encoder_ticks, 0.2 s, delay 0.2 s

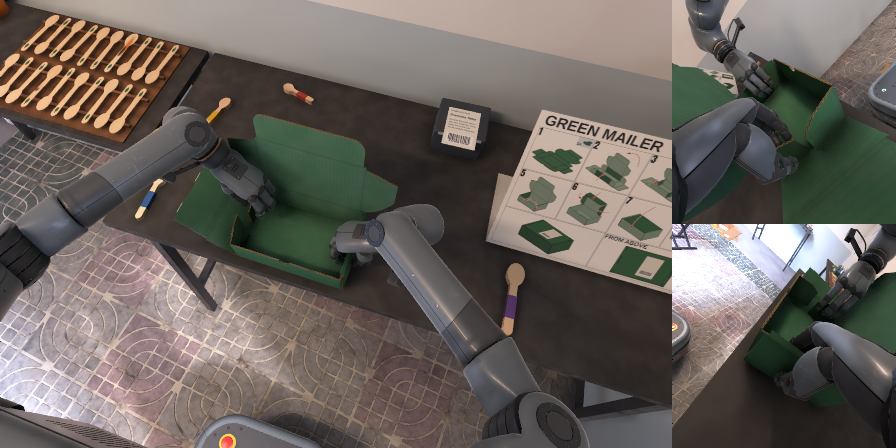R joints 45 49 -58 93 92 -56 -51, 569 -98 809, 0 0 -100, 2 100 0, 3, tips 17 40 121, 25 59 123, 6 60 123, -14 62 120. L joints 40 39 -35 80 88 -77 -73, 612 142 835, 6 -5 -100, 16 99 -4, 26, tips 18 -26 123, 26 -69 125, 6 -68 124, -14 -64 120. Torso joints 668. Base. Camera 210 -183 1659, 45 15 -88, 32 -95 0
2565,2606,1394,3105,3100,1416,1465,3,17,40,121,25,59,123,6,60,123,-14,62,120,2506,2487,1649,2955,3053,1174,1221,26,18,-26,123,26,-69,125,6,-68,124,-14,-64,120,668,0,0,2048

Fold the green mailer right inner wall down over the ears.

2565,2598,1388,3091,3097,1416,1460,0,22,69,106,23,41,115,6,51,120,-14,61,119,2465,2601,1696,3119,3076,1162,1402,51,16,-13,123,26,-80,125,6,-80,124,-16,-80,121,667,0,0,2048
